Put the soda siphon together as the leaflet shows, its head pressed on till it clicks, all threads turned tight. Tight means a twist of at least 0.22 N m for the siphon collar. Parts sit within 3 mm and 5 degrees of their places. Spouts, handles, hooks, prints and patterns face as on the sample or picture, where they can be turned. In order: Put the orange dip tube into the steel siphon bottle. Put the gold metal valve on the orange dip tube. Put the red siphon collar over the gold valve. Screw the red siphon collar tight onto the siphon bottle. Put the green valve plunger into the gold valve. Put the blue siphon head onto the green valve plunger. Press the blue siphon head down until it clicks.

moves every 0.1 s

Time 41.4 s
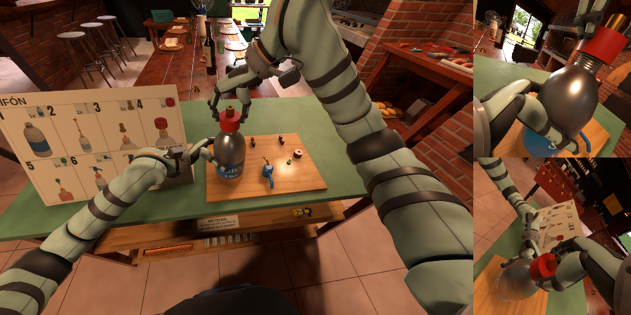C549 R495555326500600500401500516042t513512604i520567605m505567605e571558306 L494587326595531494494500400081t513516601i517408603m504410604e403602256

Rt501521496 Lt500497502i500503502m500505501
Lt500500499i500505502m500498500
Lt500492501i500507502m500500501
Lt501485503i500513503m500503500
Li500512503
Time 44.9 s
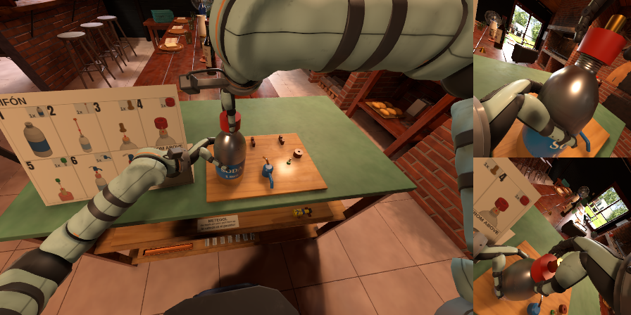C549 R495556325501600500475500597057t512504605i520573605m505574606e576516299 L494587326595531494493500400081t513511603i517413604m503413605e402602256

R501499500500449501500
R500499499499449501500
R500499499499448500500
R500499499499448500500
R499499499499449501500
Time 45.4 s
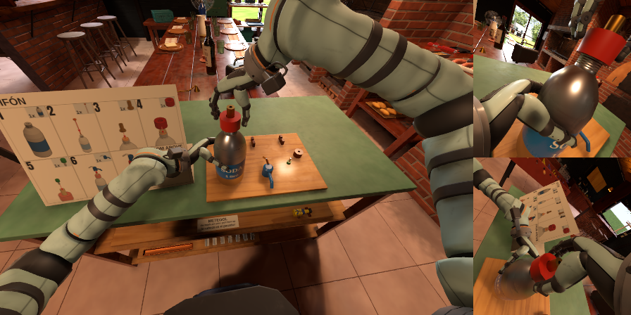C549 R495555326501600500406501534056t512505605i520573605m505574606e584535301 L494587326595531494493500400081t513510603i517412604m503413605e402602256

R499500499500449501500
R500500499500448500500
R500499499500453500500
R499498498500463500500
R499498498501476500500 Lt499487502m500513501
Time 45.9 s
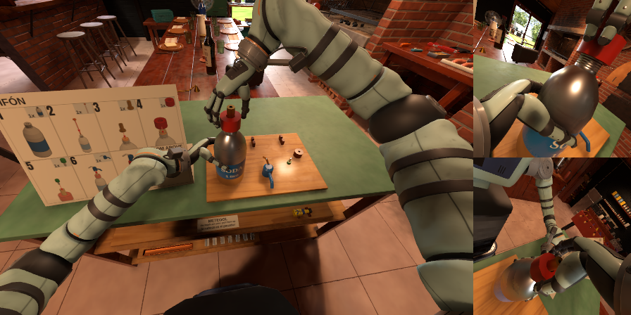C550 R495556326500600499411499455056t512505605i520573605m505574606e571541306 L494587326595531494493500400081t513510603i517412604m503412605e403602256

R500498498501489500500
hold
hold
R500499499
R501499499t500505500i500495500m500495500
Rt500511500i500489500m500489500
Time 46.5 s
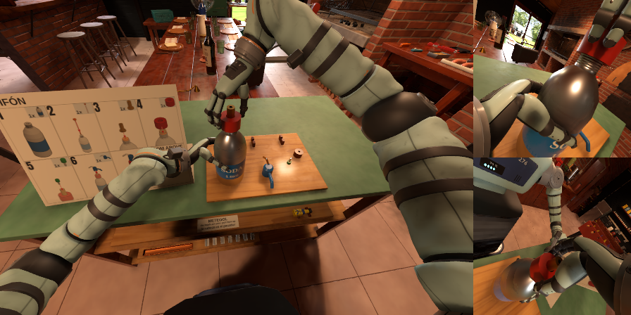C550 R495556326500600500419500441054t513506605i520572605m505573606e569540307 L494587326595531494493500400081t513511603i517412604m503413605e403602256

Rt500511500i500488500m500488500
R501499499t500501500i499500500m500499499
R501499499500505500500t501507499i499498499m500499498
R501499499500515500500t501515498i499494499m500495498
R501499499500527500500t501518497i499491499m500492498
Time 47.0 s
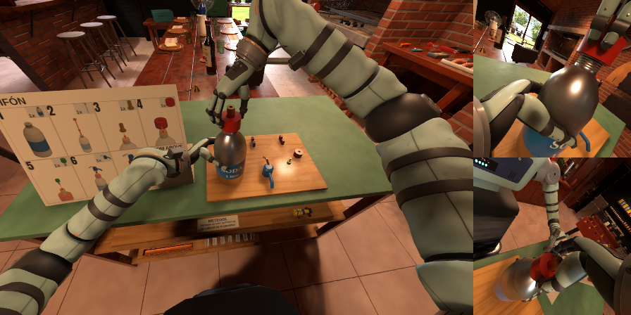C550 R496556326500600500416500446044t512511605i520568605m505568605e572541306 L494587326595531494493500400081t513511603i517412604m503413605e403602256

R501498499500539500500
R501498499500547500500t502519497i499488499m500489498e527496491
R501498498500549500500
R500498498500550500500
R500499499500550500500
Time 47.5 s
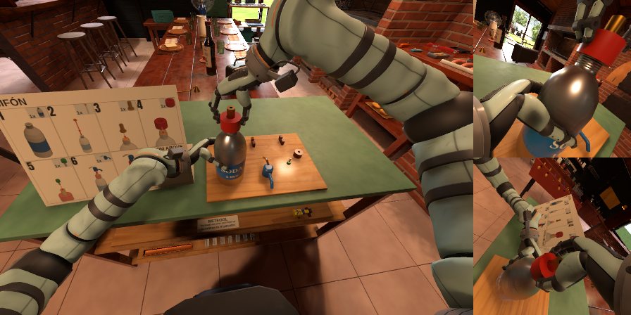C549 R496556326500600499405501532042t512512605i521567606m505567605e585535301 L494587326595531494493500400081t513511603i517412604m503413605e402602256

R500499499501549500500
R500499499501549500500
R500499499500549500500
R500498499500550500500 Lt499488502i500518503
R500499499500550500500
